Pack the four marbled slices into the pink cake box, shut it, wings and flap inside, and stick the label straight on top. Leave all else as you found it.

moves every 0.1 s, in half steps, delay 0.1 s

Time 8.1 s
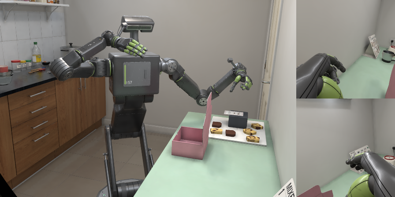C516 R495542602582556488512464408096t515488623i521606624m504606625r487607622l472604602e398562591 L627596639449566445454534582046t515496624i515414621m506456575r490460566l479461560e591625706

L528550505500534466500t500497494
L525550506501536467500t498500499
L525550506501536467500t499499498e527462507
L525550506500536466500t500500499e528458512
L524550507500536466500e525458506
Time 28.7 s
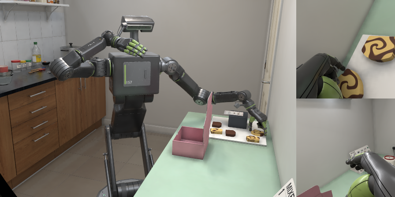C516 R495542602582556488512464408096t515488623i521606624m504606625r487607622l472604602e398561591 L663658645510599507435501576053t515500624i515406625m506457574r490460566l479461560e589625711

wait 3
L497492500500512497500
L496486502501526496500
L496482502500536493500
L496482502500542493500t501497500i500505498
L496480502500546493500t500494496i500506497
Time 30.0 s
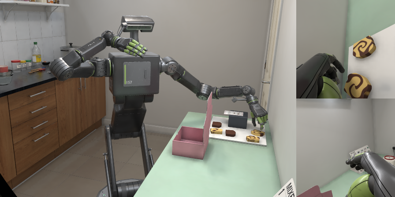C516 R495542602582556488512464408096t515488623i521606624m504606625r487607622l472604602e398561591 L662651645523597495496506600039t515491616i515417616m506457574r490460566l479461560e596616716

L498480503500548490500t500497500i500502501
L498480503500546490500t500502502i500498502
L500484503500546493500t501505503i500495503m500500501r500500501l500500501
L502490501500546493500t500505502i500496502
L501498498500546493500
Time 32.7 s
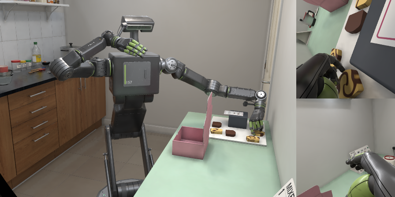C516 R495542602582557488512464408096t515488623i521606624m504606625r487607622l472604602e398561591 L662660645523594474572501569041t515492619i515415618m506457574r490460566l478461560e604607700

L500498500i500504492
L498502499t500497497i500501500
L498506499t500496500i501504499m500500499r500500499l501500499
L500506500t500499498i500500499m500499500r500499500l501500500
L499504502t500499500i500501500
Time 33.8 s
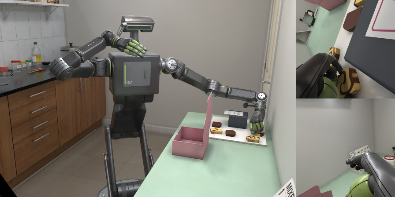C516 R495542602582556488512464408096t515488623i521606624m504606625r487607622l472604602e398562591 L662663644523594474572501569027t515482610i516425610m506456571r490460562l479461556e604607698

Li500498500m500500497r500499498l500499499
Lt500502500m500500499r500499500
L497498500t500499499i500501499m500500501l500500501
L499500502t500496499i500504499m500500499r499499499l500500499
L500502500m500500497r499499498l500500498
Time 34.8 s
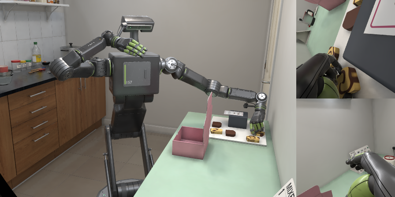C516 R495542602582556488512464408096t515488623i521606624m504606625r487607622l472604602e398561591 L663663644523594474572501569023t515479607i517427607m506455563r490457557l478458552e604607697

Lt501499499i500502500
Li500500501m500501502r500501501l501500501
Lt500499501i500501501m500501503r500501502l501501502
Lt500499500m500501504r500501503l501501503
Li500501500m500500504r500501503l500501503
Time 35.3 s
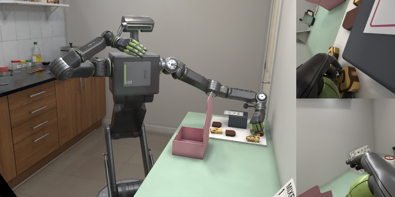C516 R495542602582556488512464408096t515488623i521606624m504606625r487607622l472604602e398561591 L663664644523594474572501569020t516478606i517429607m506456566r490458558l479459553e604607697

L497492500m500500504r500501503l500501503
L497482500m500500503r500501503l500501503
L497466500m500500502r500501503
L496454502m500500502
L496446502l501500501
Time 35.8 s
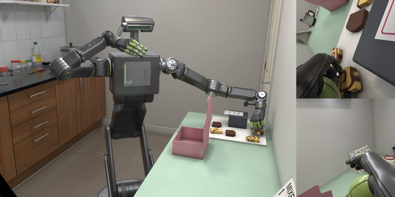C516 R496542602582557488512464408096t515488623i521606624m504606625r487607622l472604602e398561591 L663659644523594474572501569020t516478606i517429607m506456571r490460563l478461557e604607699

L496446502r500500501
L497466500m500500501
Lr500500501l500500501
L499496502
hold
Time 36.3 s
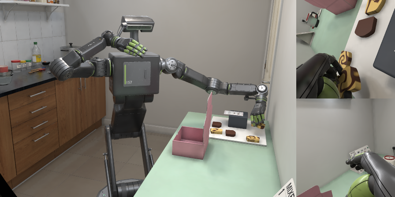C516 R495542602582556488512464408096t515488623i521606624m504606625r487607622l472604602e398562591 L663651644523594474572501569020t516477606i517429607m506456573r490460564l479461558e605605702

hold
hold
Lm500500501
L496494502
hold
L497496500
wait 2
L463486503
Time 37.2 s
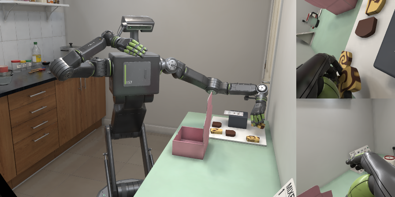C516 R495542602582556488512464408096t515488623i521606624m504606625r487607622l472604602e398562591 L663650644523594474572501569020t516477606i517429607m506456573r490460565l479461559e605605702

L427476507e471542565
L400474510e456554569
L384476508
L377480508
L374482509500498503500
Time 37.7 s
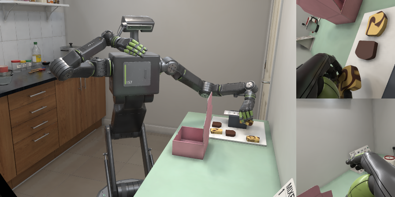C516 R495542602582556488512464408096t515488623i521606624m504606625r487607622l472604602e398562591 L640645645524594474572500569020t516477606i517429607m506456573r490460565l479461559e592618720

L371484512
L372484515499498502500
L373482513499498502500
L373480510500498503500
L375476500500496503500
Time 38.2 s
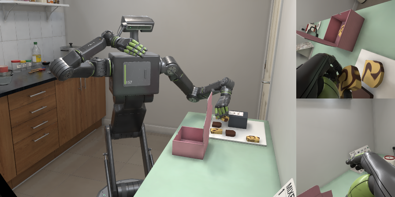C516 R495542602582556488512464408096t515488623i521606624m504606625r487607622l472604602e398561591 L609641648525594475570501571020t516477606i517429607m506456573r490460565l479461559e579626730

L377470484499494502500
L391468453499494502500
L411470422500492503500e545506436
L430482402500492503500e560502408
L444498389500492500500e556502393
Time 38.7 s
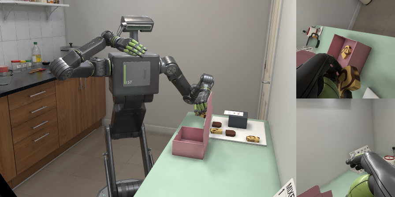C516 R495542603582556488512464408096t515488623i521606624m504606625r487607622l472604602e398561591 L579634639526594477565501576020t516477606i517429607m506456573r490460565l479461559e577630726

L450514387500492500500e533510388
L449528388499492502500e501522391
L445544395497492500500e473534403
L443556401497492500500e457538416
L449558413498494499500e451534431
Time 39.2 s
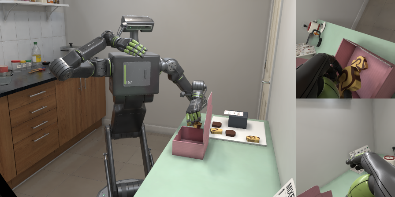C516 R495542602582557488512464408096t515488623i521606624m504606625r487607622l472604602e398561591 L564640609527594480559501581020t516477606i517429607m506456573r490460565l479461559e582634698

L455556424498494499500
L470550449
L487544474498498499500
L499540492
L500538500
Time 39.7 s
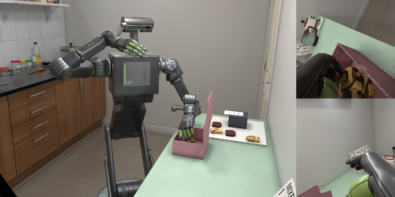C516 R495542602582556488512464407096t515488623i521606624m504606625r487607622l472604602e398561591 L554654592528594481554501584020t516477606i517429607m506456573r490460565l479461559e572641686

L499524502t500502503i500498503r500500501
L500508500t500507508i499493508l500500501
Lt499512511i499487511m500500501
Lt498512509i499490507
Lt497508505i499493504
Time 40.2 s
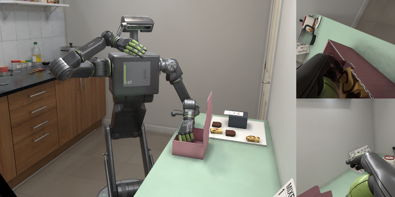C516 R495542602582556488512464408096t515488623i521606624m504606625r487607622l472604602e398561591 L554660592528594480555501584031t516485614i516420616m506456574r490460566l479461559e571641688

hold
L498496503t499501501
L498492503t501501500
L498492503
L499492502
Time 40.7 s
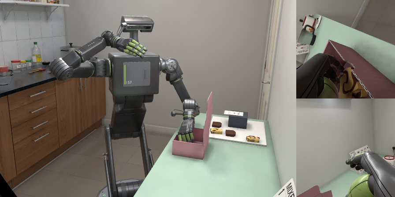C516 R495542602582556488512464408096t515488623i521606624m504606625r487607622l472604602e398561591 L554659592528594480555501584043t514493619i515413620m506456574r490460566l478461559e571641688

L499492502
L498492503
hold
hold
hold
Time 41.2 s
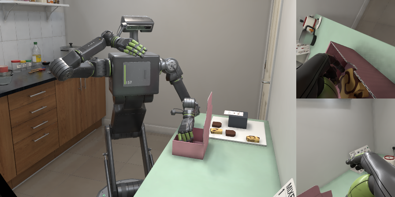C516 R495542602582556488512464408096t515488623i521606624m504606625r487607622l472604602e398561591 L554658592528594480555501584043t515493619i515413620m506456574r490460566l478461559e571641688

hold
hold
hold
L502500501
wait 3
L499470504
L499440509
L500420517
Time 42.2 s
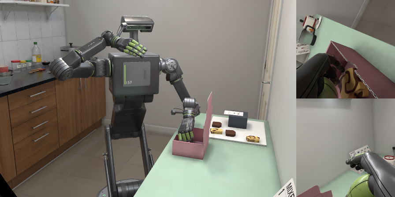C516 R495542602582556488512464408096t515488623i521606624m504606625r487607622l472604602e398561591 L554654593528594480555501584043t515493619i515413620m506456574r490460566l478461559e573640686

L502412531e520486475
L506422558e522486501
L509440577e524488529
L508460575
L506474558
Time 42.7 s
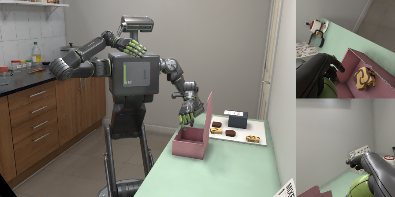C516 R495542602582556488512464408096t515488623i521606624m504606625r487607622l472604602e398561591 L555636604528594480555502584043t515493619i515413620m506456574r490460566l478461559e578637686

L502488531
L500496510
hold
hold
hold
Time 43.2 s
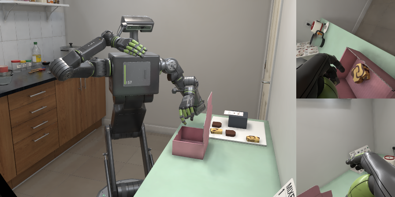C516 R495542602582556488512464408096t515488623i521606624m504606625r487607622l472604602e398561591 L556632612528594480554501584043t515493619i515413620m506456574r490460566l478461559e580636691

B501498506
B503495516
B505492527
B508489536
B510487546
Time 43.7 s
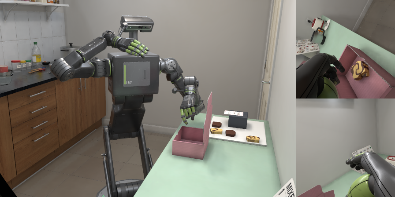C516 R499542601582556493517464408096t515488623i521606624m504606625r487607622l472604602e403561583 L559632615529594482549501587043t515493619i515413620m506456574r490460566l478461559e577636695

B512484555
B513482562
B514481568
B515480573
B516479576
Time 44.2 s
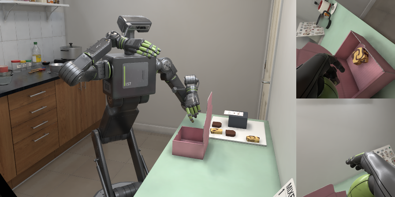C516 R510542598582556510535464414096t515488623i521606624m504606625r487607622l472604602e419561563 L566632624532594488531501595043t515493619i515413620m506456574r490460566l478461559e568636706

B517478577
B517478577
B516479575
B515480572
B514481567
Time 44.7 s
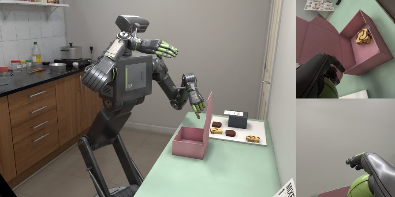C516 R527542599576556533559464428096t515488623i521606624m504606625r487607622l472604602e450561538 L573632639534594498502501600043t515493619i515413620m506456574r490460566l478461559e551636719

B513482561
B511485553
B510487545
B507490535
B505493525
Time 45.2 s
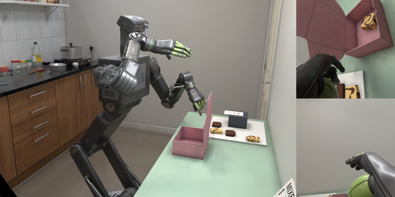C516 R539542602566556549574464443096t515488623i521606624m504606625r487607622l472604602e478561527 L575632652534594506479501598043t515493619i515413620m506456574r490460566l478461559e536636725

B503496514
hold
hold
L518510498501508496500 B500500500
L542524493500518490500
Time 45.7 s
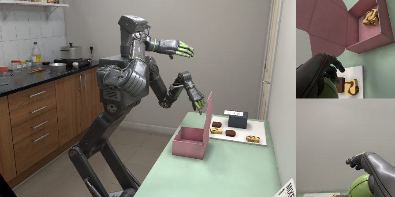C516 R542542604564556553576464447096t515488623i521606624m504606625r487607622l472604602e485561525 L576632655534594507475501597043t515493619i515413620m506456574r490460566l478461559e533636727

L561538489500526486500
L574544486501532481500
L578546487499534480500
L577546488499534480500e512492501
L563538491500528483500e513496495
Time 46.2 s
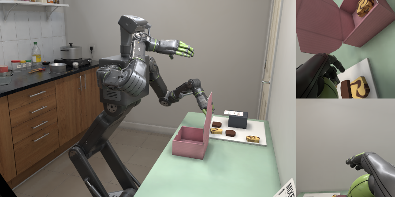C516 R542542604564556553576464447096t515488623i521606624m504606625r487607622l472604602e485561525 L593643652547588498500502600043t515493619i515413620m506456574r490460566l478461559e534634730

L545526492499520487500
L522512496499510492500
L506500499
hold
L497496500500500500500
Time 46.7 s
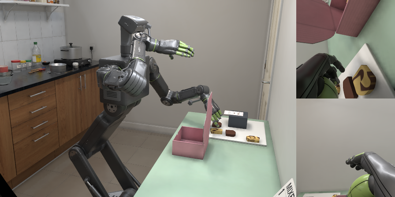C516 R542542604564556553576464447096t515488623i521606624m504606625r487607622l472604602e485561525 L604649651554584490516501599043t515493619i515413620m506456574r490460566l478461559e536633729

L497500500
L497518498
L495538497
L495542497
L497538498
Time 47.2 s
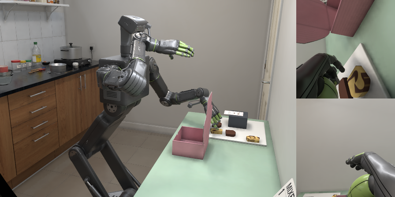C516 R542542604564556553576464447096t515488623i521606624m504606625r487607622l472604602e485561525 L604655650554584491516501599043t515493619i515413620m506456574r490460566l478461559e535634729

L498526499
L497516500
L497506500
hold
Lt501499500
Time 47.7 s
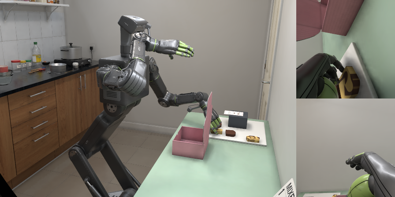C516 R542542604564556553576464447096t515488623i521606624m504606625r487607622l472604602e485561525 L604660650554583491516501599043t513493619i515413620m506456574r490460566l478461559e532635729

Lt502499500
hold
L499496502t503500501
L496492502t502497498i500504494
L499494502t501495492i500505492
L500498500i501504492
L503502500t499497497i501500500
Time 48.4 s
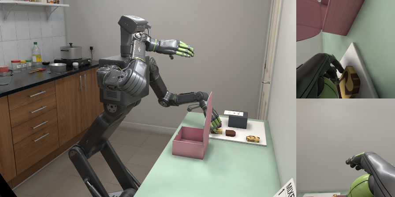C516 R542542604564556553576464447096t515488623i521606624m504606625r487607622l472604602e485561525 L604660650554584491516501599036t515489614i515418613m506456574r490460566l478461559e532635729

L503506500t500497501i500504499m500500499r500500499l500500499
L501506498t500499498i499501499m500501500r500500501l501500500
L500506500t500499499i500502499r500500501
L500504500t501496499i501503500m500500498r500500499l500500499
L500502500t501494500i501506499m500500497r500500497l500500497
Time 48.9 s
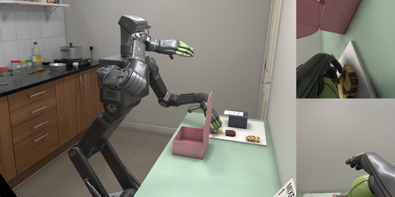C516 R542542604564556553576464447096t515488623i521606624m504606625r487607622l472604602e485561525 L605662650554584491516501599032t515486611i515421612m506457574r490460566l479461559e533635728

Li501504499m500500497
Lt501498499i500502499m500500497r500500497l501499497
Lt501500499i500500499m500500497r500500497
Lt501501500i500499500m500500497r500500497l500500498
Lt501500500m500500497r500499498l500499498
Lt500498499i500502499m500500497r500499498
L500500500m500500497r500499498l500499498
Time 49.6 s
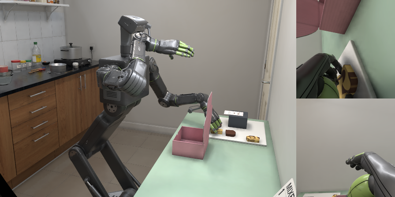C516 R542542604564556553576464447096t515488623i521606624m504606625r487607622l472604602e485561525 L605662650554584491516501599028t515483610i516423611m506457568r490460560l479460554e533635728

L500502500i500503499m500499498r499499497
L500502500t501498499i500502499m500499498l500499498
L500502500
Lt502495497i501505497m500499498r500499499
L500500500i501504497
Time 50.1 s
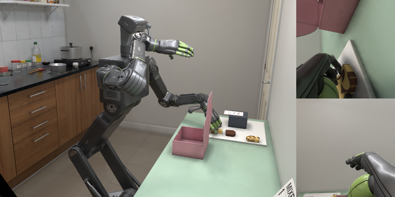C516 R542542604564556553576464447096t515488623i521606624m504606625r487607622l472604602e485561525 L605662650554584491516501599025t515481608i516426609m506456564r490458557l478458551e533635728

Lt502495498i501505498r500499499
Lt501499499i500501500m500500501r500499500l500501501
Lm500501503r500500502l500501502
Lt500499500m500501504r500501503l501501503
L497492500t500499500m500501504r500501504l501501503
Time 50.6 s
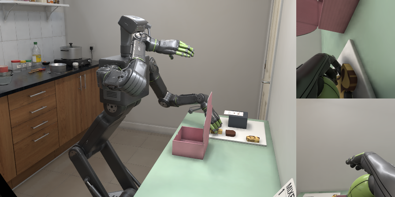C516 R542542604564556553576464447096t515488623i521606624m504606625r487607622l472604602e485561525 L605663650554584490516501599021t517478606i517429607m506456565r490458558l478459553e533635728

L497482500m500500504r500501503l501501503
L499466502m500500504r500501503
L497454500i500501500m500500503r500501503l500501502e512494496
L498448499m500500502
L498448499m500500502l500500502
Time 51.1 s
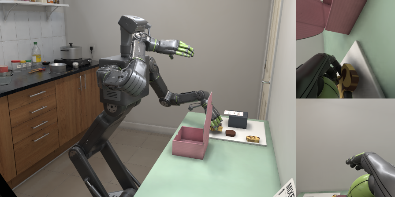C516 R542542604564556553576464447096t515488623i521606624m504606625r487607622l472604602e485561525 L605657650554584491516501599020t517478606i517428607m506456570r490459562l479460556e534634728

L499468502r500500501
L499488502r500500501
Lm500500501
Lr500500501
L493496500
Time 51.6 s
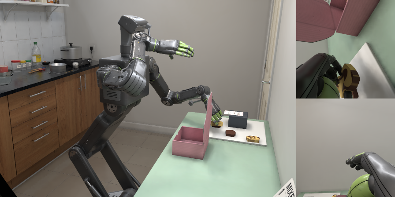C516 R542542604564556553576464447096t515488623i521606624m504606625r487607622l472604602e485561525 L605650650554584490516501599020t517478606i517429607m506456572r490459564l479460558e537633728

L466486496500494500500
L435476491500488500500
L412468479500482500500e464526489
L402464462500476500500e466536461
L412460440500472500500e485540424
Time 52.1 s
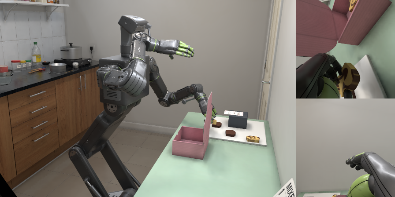C516 R542542604564556553576464447096t515488623i521606624m504606625r487607622l472604602e485561525 L593646648555584495507501600020t517478606i517429607m506456573r490459565l479460558e532636728

L431456421500472500500e505536389
L447456409500470500500e515528364
L457464401500470500500e517512358
L461492396502470501500e523496384
L463522400500470500500e528484419
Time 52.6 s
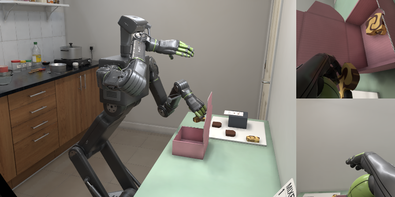C516 R542542604564556553576464447096t515488623i521606624m504606625r487607622l472604602e485561525 L574635623553584511477501597020t517478606i517429607m506456573r490459565l479460558e534643692

L469554419498472499500e520488455
L476578444500476500500e492502477
L489582477499482502500e474512502
L498572503497488500500
L502556514
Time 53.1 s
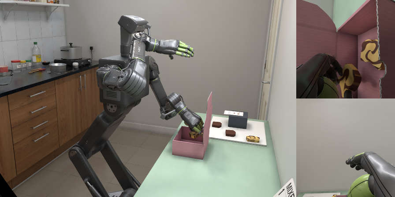C516 R542542603564556553576464446096t515488623i521606624m504606625r487607622l472604602e485561525 L568650607550584523456501590020t517478606i517429607m506456573r490459565l479460558e533643686

L501542508
L499536504500500500500
L500532503
L500518503t499502504i499497504m500500501l500500501
Lt499508509i499493508r500500501
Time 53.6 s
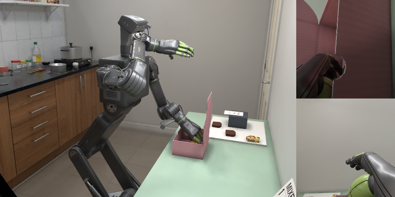C516 R542542604564556553576464447096t515488623i521606624m504606625r487607622l472604602e485561525 L569663609549584524454501589020t517478606i517429607m506456573r490459565l479460558e529645691

Lt498513511i498487511m500500501
Lt497512508i499491507
Lt501511505i500493504
Lt501509503
L499502504t503507502
